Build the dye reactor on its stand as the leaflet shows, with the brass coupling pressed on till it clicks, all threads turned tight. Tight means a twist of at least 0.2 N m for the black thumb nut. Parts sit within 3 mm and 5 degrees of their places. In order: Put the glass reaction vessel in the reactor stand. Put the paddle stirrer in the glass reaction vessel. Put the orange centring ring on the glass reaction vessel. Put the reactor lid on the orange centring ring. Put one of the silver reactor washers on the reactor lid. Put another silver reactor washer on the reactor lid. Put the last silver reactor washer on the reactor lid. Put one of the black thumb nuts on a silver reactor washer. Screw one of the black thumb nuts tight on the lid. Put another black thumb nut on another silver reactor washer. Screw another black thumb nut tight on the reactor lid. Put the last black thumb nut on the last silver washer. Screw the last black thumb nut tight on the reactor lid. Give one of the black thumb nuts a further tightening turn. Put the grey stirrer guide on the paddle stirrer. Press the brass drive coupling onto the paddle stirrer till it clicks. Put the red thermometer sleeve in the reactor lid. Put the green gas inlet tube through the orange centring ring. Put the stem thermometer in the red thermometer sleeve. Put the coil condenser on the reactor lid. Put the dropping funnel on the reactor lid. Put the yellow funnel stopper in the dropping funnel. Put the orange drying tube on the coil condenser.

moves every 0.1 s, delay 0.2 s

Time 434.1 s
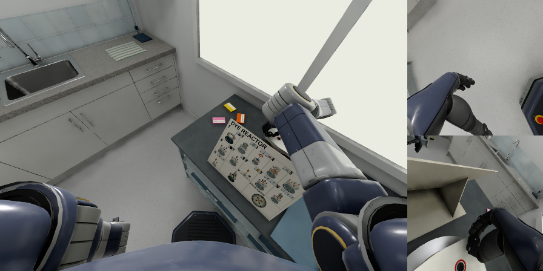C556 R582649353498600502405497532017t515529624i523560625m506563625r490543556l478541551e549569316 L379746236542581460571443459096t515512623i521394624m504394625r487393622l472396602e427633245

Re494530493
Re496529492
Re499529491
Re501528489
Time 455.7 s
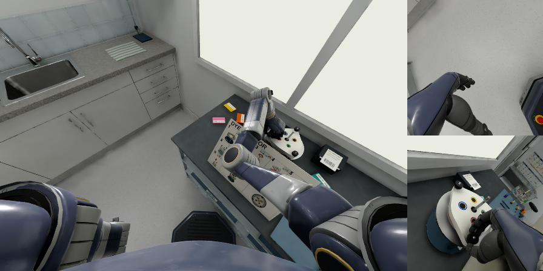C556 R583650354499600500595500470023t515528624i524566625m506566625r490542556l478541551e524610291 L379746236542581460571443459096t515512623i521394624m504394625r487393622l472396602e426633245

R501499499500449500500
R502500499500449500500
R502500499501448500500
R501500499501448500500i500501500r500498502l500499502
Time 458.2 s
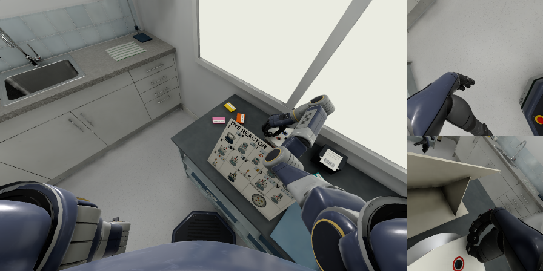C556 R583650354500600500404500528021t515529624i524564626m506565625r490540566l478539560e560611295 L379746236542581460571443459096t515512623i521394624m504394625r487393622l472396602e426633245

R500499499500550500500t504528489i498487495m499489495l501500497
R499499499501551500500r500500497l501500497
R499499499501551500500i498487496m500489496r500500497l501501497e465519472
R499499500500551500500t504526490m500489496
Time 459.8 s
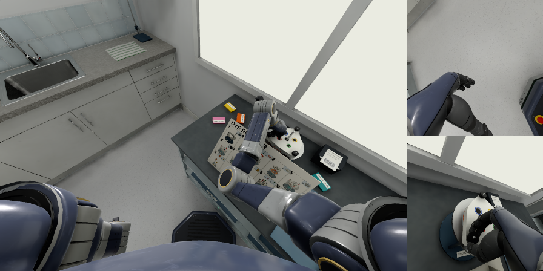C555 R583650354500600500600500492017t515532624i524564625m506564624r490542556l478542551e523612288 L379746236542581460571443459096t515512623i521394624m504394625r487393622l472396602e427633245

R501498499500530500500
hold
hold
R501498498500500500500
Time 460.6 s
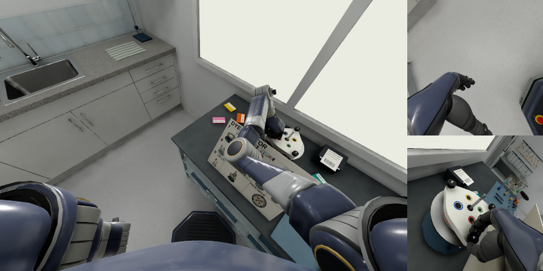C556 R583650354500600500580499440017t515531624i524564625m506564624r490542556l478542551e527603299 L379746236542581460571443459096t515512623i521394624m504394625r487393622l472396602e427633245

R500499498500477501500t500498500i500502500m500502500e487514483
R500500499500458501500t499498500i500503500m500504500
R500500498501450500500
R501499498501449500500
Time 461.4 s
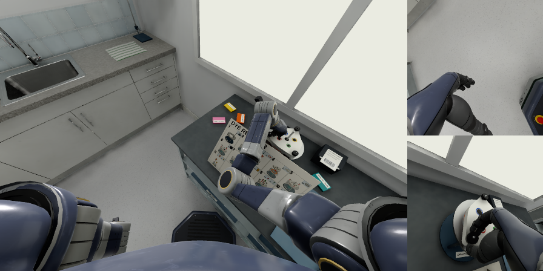C555 R583649354500600500589500545024t515527624i524567625m506567625r490542556l478541551e524622276 L379746237542581460571443459096t515512623i521394624m504394625r487393622l472396602e427633245

R501500499500449500500t500499500r500500503
R501500499501449501500r500500503l500500503e520503504
R501501499501448501500m500501500r500499504
R501500499500448501500l501498503
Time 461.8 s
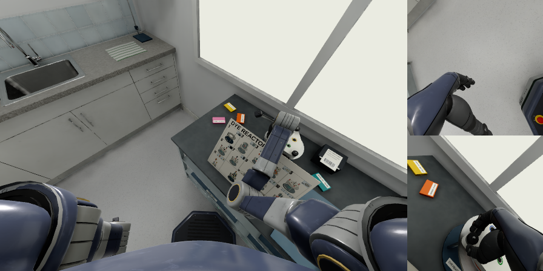C555 R583650354501600499541500591025t515527624i524567625m506567625r490541560l478541553e533626272 L379746237542581460571443459096t515512623i521394624m504394625r487393622l472396602e427633245

R501500499500448501500r500499503l501498503
R501500499500448501500r500500502l501499503e529483534
R501500499500448501500m500500501r500500502
R501499499500449501500l500500502
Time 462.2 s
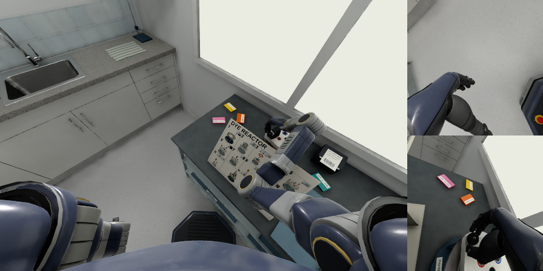C555 R583650354501600500465500594026t515526624i524567625m506568625r491540564l479539557e544622283 L379746237542581460571443459096t515512623i521394624m504394625r487393622l472396602e426633245

R501499499499449501500
R501499499499452501500
R502499498500470501500
R501499498
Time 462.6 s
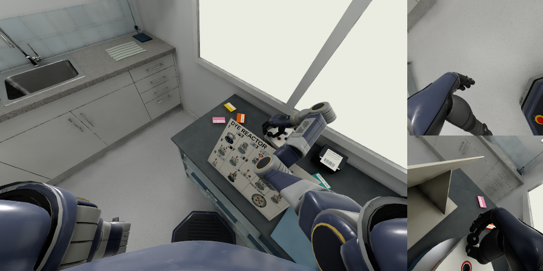C556 R582650354500600500409500542026t515526624i524567625m506568626r491540565l479539559e560612294 L379746236542581460571443459096t515512623i521394624m504394625r487393622l472396602e426633245

hold
hold
hold
hold
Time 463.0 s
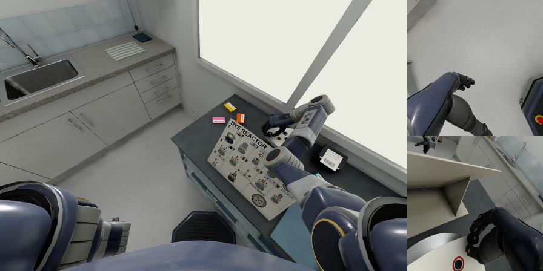C556 R583650354500600500403500526026t515526624i524567625m506568626r491540565l479539559e561611295 L379746236542581460571443459096t515512623i521394624m504394625r487393622l472396602e427633245

Rt500505500i500495500m500495500
R500499499500501500500
R500499499
R500500499500505500500t500506498i499497499m500497498
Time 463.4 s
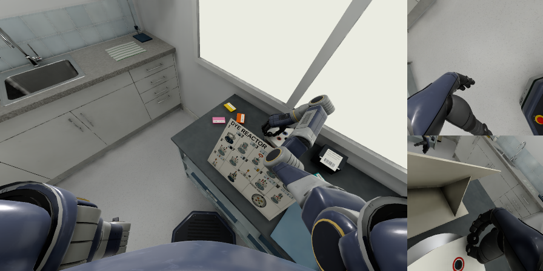C556 R583650354500600500404500527021t515528625i524564626m506565626r491540565l479539559e561611295 L379746236542581460571443459096t515512623i521394624m504394625r487393622l472396602e426633245

R500500499500523500500t502517494i499493497m500492496r500501498l500500498
R500500499500541499500t503527490i498488495m500488494r500500497l501500497e470520483
R500499499500549500500i498488496
R499499499500551500500t504526490i498487496m499488495r500500497l501501497
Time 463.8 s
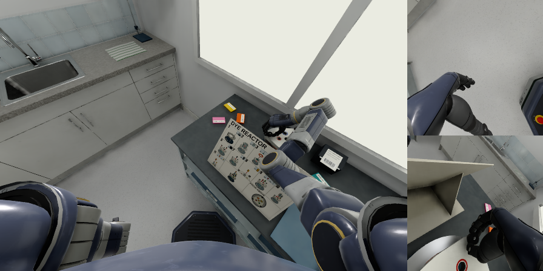C556 R583650354500600499418500557018t515530624i524563625m506563625r491541564l479539558e554616291 L379746236542581460571443459096t515512623i521394624m504394625r487393622l472396602e426633245

R499499499500552499500r499500497
R500499499500551499500l500500498e467517470
R500499499501551500500r500500497l500500498
R500499499500551500500
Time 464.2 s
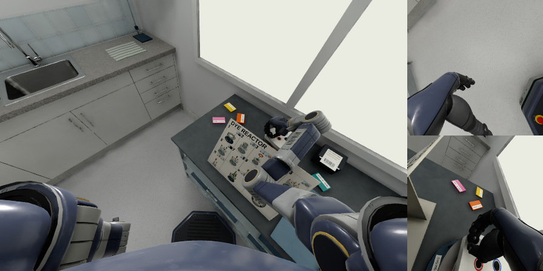C555 R583650354500600499481501598017t514531624i524563625m505563625r490540560l479540555e540624279 L379746236542581460571443459096t515512623i521394624m504394625r487393622l472396602e427633245

R500499500500551500500r500501497l500501498
R500499500500552500500e476496493
R500499499500552499500
R500499500500552499500r500501499l500501499
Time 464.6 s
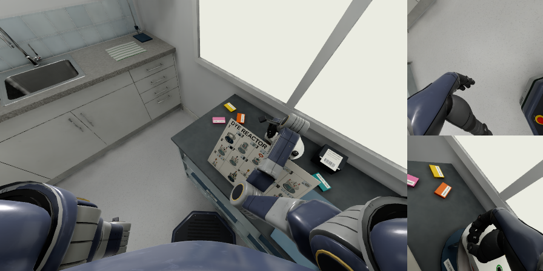C555 R583650354499600500555500583017t515531624i524563625m505563625r490541557l478540552e530626271 L379746237542581460571443459096t515512623i521394624m504394625r487393622l472396602e427633245

R500499499499552500500
R501499499499552500500
R501499499500552500500t504524491r499501499
R501499499500551500500
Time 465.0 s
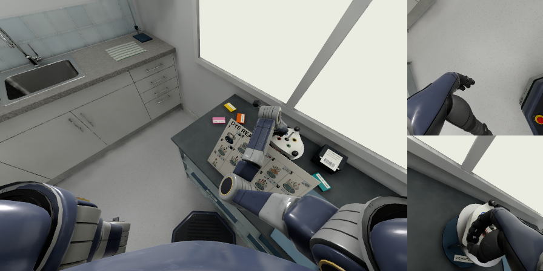C556 R583650354500600500598500520017t515531623i524563625m505563625r490542557l478541551e522618280 L379746236542581460571443459096t515512623i521394624m504394625r487393622l472396602e427633245

R501499499499551500500
R501499499500548500500
R501498498500530500500
R501498498500511500500
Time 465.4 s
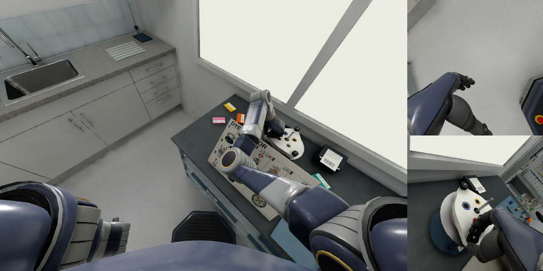C556 R583650354501600500585499448017t515531624i524563625m505563625r489542556l478542551e525604297 L379746236542581460571443459096t515512623i521394624m504394625r487393622l472396602e426633245

Rt504523492m500489496r500501500
hold
Rt503518494i498490497m500492497
R501499499500499501500t501506498i499497499m500497499
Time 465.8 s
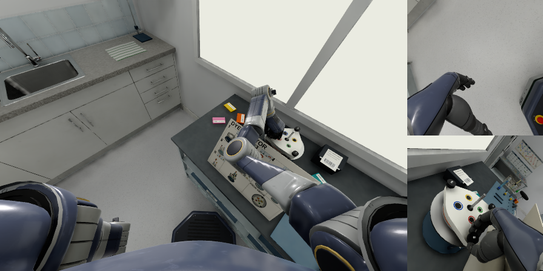C556 R583650354501600500580499439017t515531624i524563625m506563625r490543556l478542551e527602299 L379746236542581460571443459096t515512623i521394624m504394625r487393622l472396602e426633245

R501499499500494501500t499500500i500501500m500501500r500499500
R500499498501477500500t500498500i500502500m500502500e486515482
R500500498501458500500t500498500i500503500m500504500
R500500498500450500500
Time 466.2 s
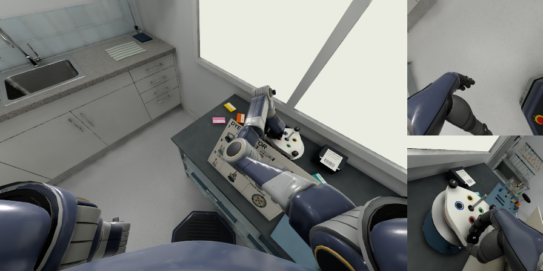C556 R583650354500600500588500453021t515528624i524565625m505564625r490542556l478542551e524605296 L379746236542581460571443459096t515512623i521394624m504394625r487393622l472396602e426633245

R500499499500449500500i500502500
R501500499500449500500i500501500m500500499
R502500499500448500500
R501500499500448500500t500499500r500499502l500499501
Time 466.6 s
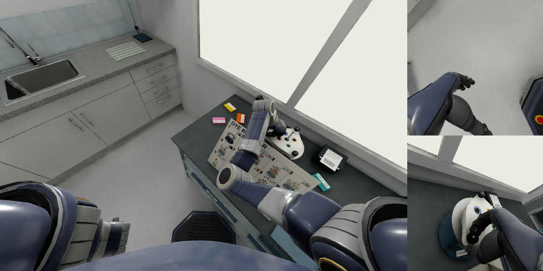C555 R583650354500600500596500527025t515527624i524568625m506567625r490542556l478542551e522619279 L379746237542581460571443459096t515512623i521394624m504394625r487393622l472396602e427633245

R501500499500449500500m500501501l501497503e517515485
R501500498500449500500r500499506l501498505
R502500498500449501500m501501501
R502501499500448501500l500500503
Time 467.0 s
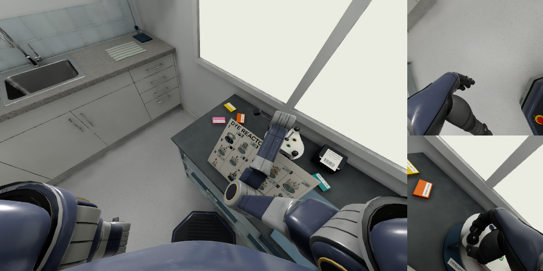C555 R583649354501600499550500587026t515527624i524568625m506568625r490541559l479539554e530626272 L379746237542581460571443459096t515512623i521394624m504394625r487393622l472396602e427633245

R501501499500448501500r500500502e524492524
R500501499500448502500r500500502l500500502
R500500500500448502500r500500502
R501499499500449501500r500500502l501500502
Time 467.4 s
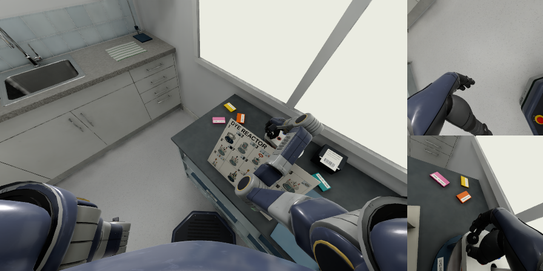C555 R582650354501600500474501597026t515527624i524568625m506568626r490540563l478539557e540624281 L379746237542581460571443459096t515512623i521394624m504394625r487393622l472396602e426633245

R502499499500449501500r500500502
R501499499500448501500
R501499498500452501500e531474524
R501499498500471501500
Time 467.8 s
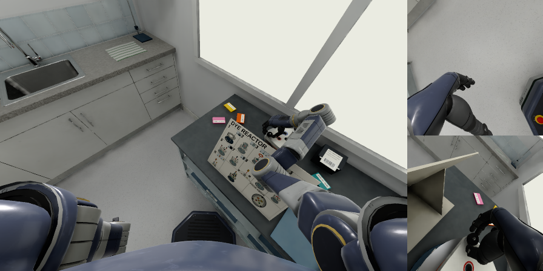C555 R583650354500600500409500542027t515526624i524568625m506568626r490541566l479539559e556615292 L379746236542581460571443459096t515512623i521394624m504394625r487393622l472396602e426633245

R501499498500490500500
R500499498
hold
hold
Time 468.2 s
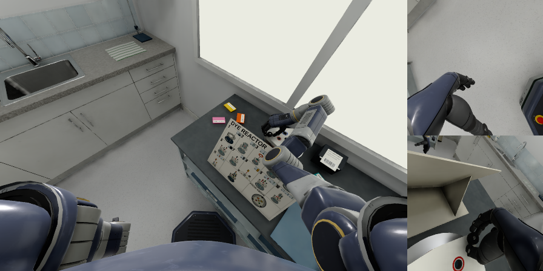C556 R583650354500600500403500526027t515526624i524568625m506568626r490541566l479539559e561610296 L379746236542581460571443459096t515512623i521394624m504394625r487393622l472396602e427633245

hold
Rt500504500i500495500m500494500
R500500499500501500500
hold
R500499499500505500500t500504499i499498499m500498498
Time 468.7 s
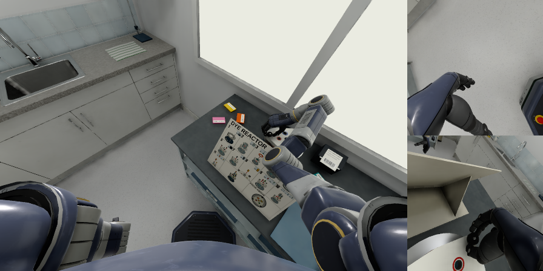C556 R583650354500600500404500527021t515528624i524564625m507564626r490541566l479539559e560610296 L379746236542581460571443459096t515512623i521394624m504394625r487393622l472396602e427633245

R500500499500523500500t501515496i499494498m499493497r500500498l500500498
R500500499500541500500t503525491i498489496m499488494r500500497
R500499499500550500500l501500497
R500499499500551500500t503524491i498489496r500500497e464521474
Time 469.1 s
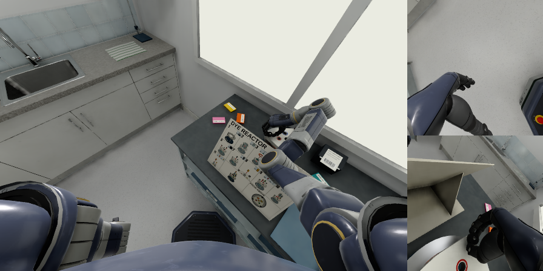C556 R583650354500600499417500556018t515530624i524563625m506563625r490541564l479539558e554616292 L379746236542581460571443459096t515512623i521394624m504394625r487393622l472396602e426633245

R500499499500551500500t503525491i498488496m500488495r500500497l501501497
R499499499500551499500
R500499499500552499500r500500497l500500498e470513470
R500499499500552500500l500500498
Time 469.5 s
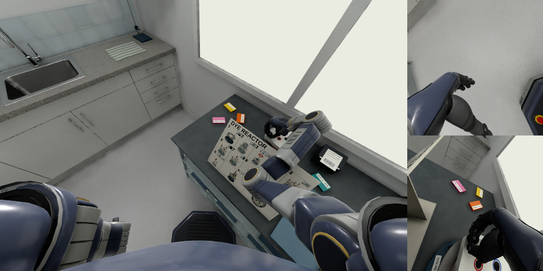C556 R583650354500600499481501598017t515530624i524562625m506563625r490540561l479540555e540624279 L379746236542581460571443459096t515512623i521394624m504394625r487393622l472396602e427633245

R500499499500551500500
R500500499500551499500r500501497l500501498
R500500499500551499500e474490504
R500499499500552499500
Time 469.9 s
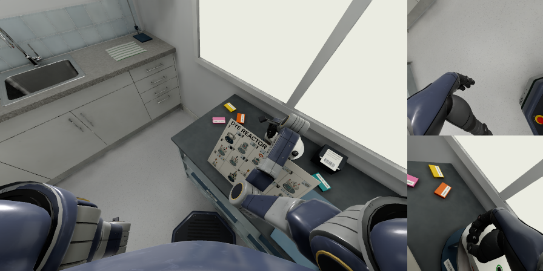C555 R583650354499600500555500583017t515531624i524563625m507563625r490541558l479540553e530626272 L379746236542581460571443459096t515512623i521394624m504394625r487393622l472396602e427633245

R500500499499552500500
R500500499499551500500r500501499l500501499
R500499499500551500500
R500499499500552500500
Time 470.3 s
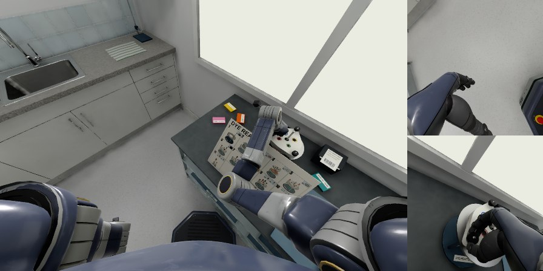C556 R583650354500600500598500521017t515531624i524563625m507563625r490541557l478541551e521618281 L379746236542581460571443459096t515512623i521394624m504394625r487393622l472396602e427633245

R500500499499552500500
R501499499499548500500
R501499499500530500500
hold
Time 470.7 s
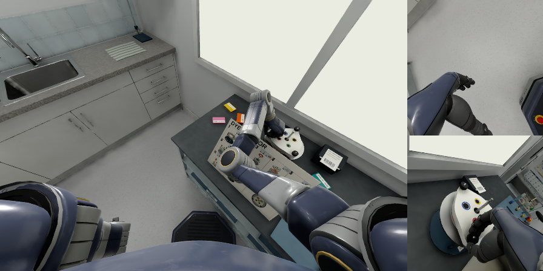C556 R583650354500600500585499447017t515531624i524563625m507563625r490542556l478541551e525604298 L379746236542581460571443459096t515512623i521394624m504394625r487393622l472396602e427633245

Rt502520493i498490497m499490496r499501500
Rt501515495i498492498m499492497
hold
Rt502518494i498491497m500491497
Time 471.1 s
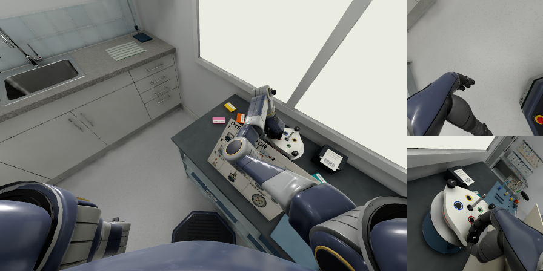C556 R583650354500600500580500440017t515531624i524563625m506563625r490543556l478541551e526602300 L379746236542581460571443459096t515512623i521394624m504394625r487393622l472396602e427633245

Rt501515495i499492497m500493497
Rt500505499i500497499m500497499
R500499498500495500500t500499500i500501500m500501500
R500499499500477500500t500498500i500502500m500502500
R500500499500459501500t500497500i500503500m500504500e482527468
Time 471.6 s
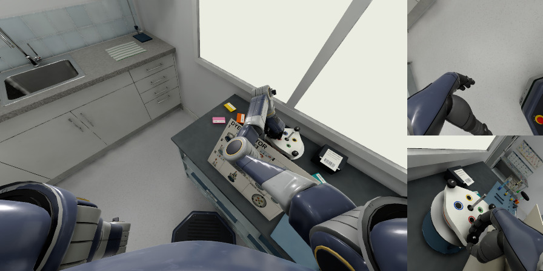C556 R583650354500600500582500443020t516529624i524564625m506564625r490543556l478541551e526603299 L379746236542581460571443459096t515512623i521394624m504394625r487393622l472396602e427633245

R500500498500450500500
R501499498501448500500i500502500
R501499499500448500500
R502500499500449500500r500499501l500500501
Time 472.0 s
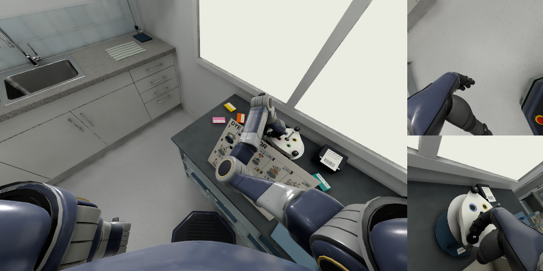C555 R583650354500600500600500508026t516527624i524567625m506567625r490543556l478541551e521616283 L379746236542581460571443459096t515512623i521394624m504394625r487393622l472396602e427633245

R502500499500449500500r500499502l500500503
R501500499500449500500r500498506l500499503
R501500499501449500500t499500500r500500505l501498505
R501500498501448501500r500499503l501499503e522504504
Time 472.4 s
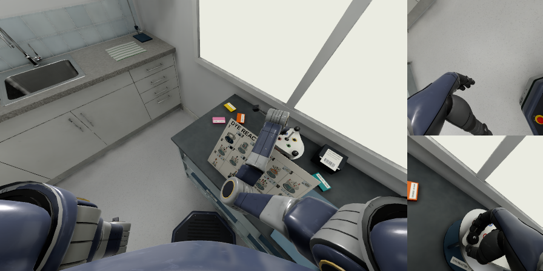C555 R583650354501600499558500581026t516526624i524568625m506568625r490541560l478541554e527625273 L379746237542581460571443459096t515512623i521394624m504394625r487393622l472396602e427633245

R501500498500448501500r500500502l500500503
R501501499500448501500r500500502l500500502
R501501499500448501500r500500502
R501500499500449501500r500500502l501500501
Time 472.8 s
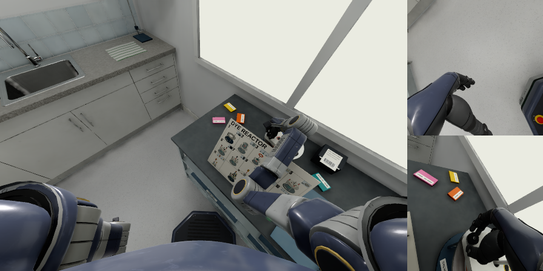C555 R583650354501600500493500600026t515526624i524568625m506568625r490541563l478540557e537625278 L379746237542581460571443459096t515512623i521394624m504394625r487393622l472396602e427633245

R501499499500449501500r500500502l501500501e533479533
R501499499499448501500
R501499499500448501500r500499501l500499501
R502499499500452501500
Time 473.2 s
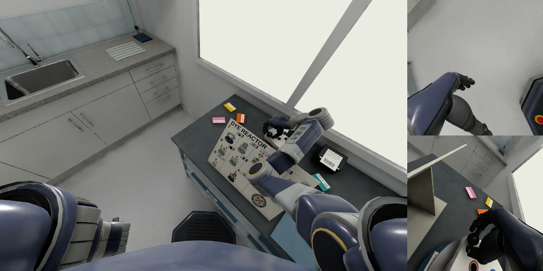C555 R582650354501600500425501566027t515526624i524568625m506568625r490541565l479540559e551617290 L379746236542581460571443459096t515512623i521394624m504394625r487393622l472396602e426633245

R502499498500471500500
R501499498500490500500
hold
hold
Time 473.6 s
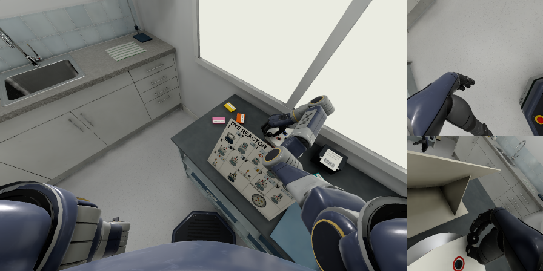C556 R583650354500600500403500525027t515526624i524568625m506568625r490540566l478539559e561611296 L379746236542581460571443459096t515512623i521394624m504394625r487393622l472396602e426633245

hold
hold
R500500499500501500500t500504500i499495500m500495500
hold
R500499499500501500500t500504500i500495500
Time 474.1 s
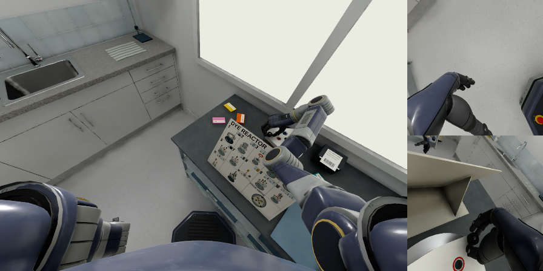C556 R583650354500600500403500526026t515526624i524568625m506567625r490540566l478539559e561611296 L379746236542581460571443459096t515512623i521394624m504394625r487393622l472396602e426633245

R500499499500505500500t501504499i500498499m500498499
R500500499500524500500t502515496i499494498m500493497r500501498l501501498
R500500499500544500500t503525491i498489496m500488494r500500497e469521483
R500499499500552500500t503527490i498488496m500488495l501501497
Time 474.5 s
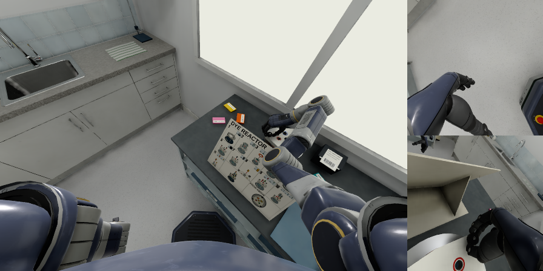C556 R583650354500600500406500534021t515528624i524564625m506564625r490540566l478539559e558613294 L379746236542581460571443459096t515512623i521394624m504394625r487393622l472396602e426633245

R499499499500554500500t504527490i498487496m499487495r500500497
R499499499500554500500t504526490r500500497l500500498
R500499499500554499500l500500498e466516468
R500500499500554499500r500500497l500500498
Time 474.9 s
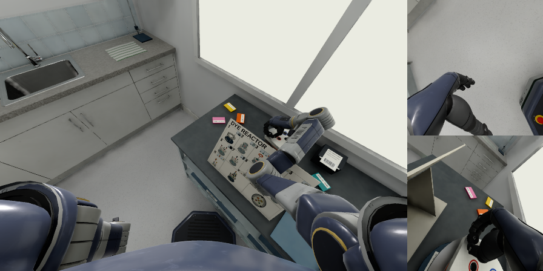C555 R583650354499600499458500591017t513531624i524562625m506563625r490540562l479540556e542623282 L379746236542581460571443459096t515512623i521394624m504394625r487393622l472396602e426633245

R500499499500554499500
R500499499500554500500t506523492i498489497m500488495r500501497l500501498e473500487
R501500499500555500500t506522493l500501498
R500500499500555500500t506520493i498490496m500489495r500501498l500501498
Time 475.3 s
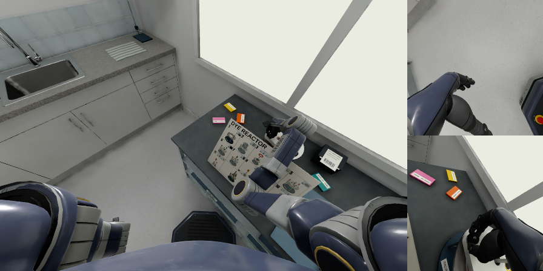C555 R583650354500600500537500593017t513531624i524562625m506563625r490540559l479540554e530626272 L379746236542581460571443459096t515512623i521394624m504394625r487393622l472396602e427633245

R500500499500555499500t505518494i498491497m500490496r500501498
R500500499499555500500t505515496i498493498m500492497l500501499
R501499499499551500500r500501499
R501499499499532499500t506516495i498491497m499490496r500502499
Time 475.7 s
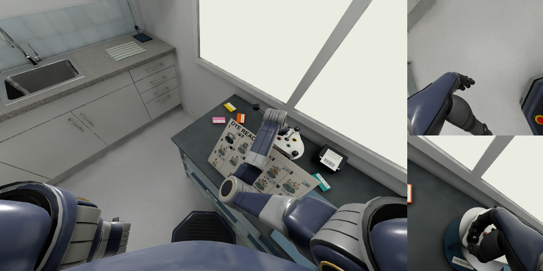C555 R583650354500600501593500536017t513531624i525563625m506564625r490541557l478541552e521618279 L379746236542581460571443459096t515512623i521394624m504394625r487393622l472396602e427633245

Rt507516495i498492497
Rt508514496i498494498m499491497
hold
Rt505512496i498494498m500493497
